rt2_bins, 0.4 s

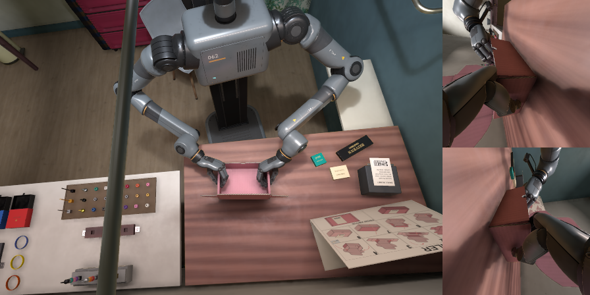R 458 -157 840, 72 0 -69, 24 94 25, 3, tips 12 35 121, 24 53 123, 6 57 124, -14 62 122. L 504 44 826, 65 -14 -75, 22 97 1, 4, tips 12 -35 122, 24 -55 124, 6 -57 124, -13 -57 120. Base. Camera 692 -101 1858, -35 -2 -94, 22 97 -10

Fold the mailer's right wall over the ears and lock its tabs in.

0 125 123 136 129 127 135 255 128 128 128 128 128 128 128 128 128 128 128 128 118 128 126 132 136 136 255 128 128 128 128 128 128 128 128 128 128 128 128 128 128 128
